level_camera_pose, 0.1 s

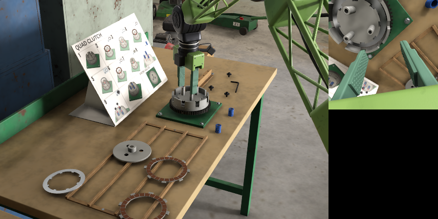R 80 646 1357, 0 100 1, 54 1 -84, 60. Base. Camera 765, 0 47 88, 100 -1 0
R520661589500600501554501416060 B500500500

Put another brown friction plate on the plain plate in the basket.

R517662576500600501544501410060
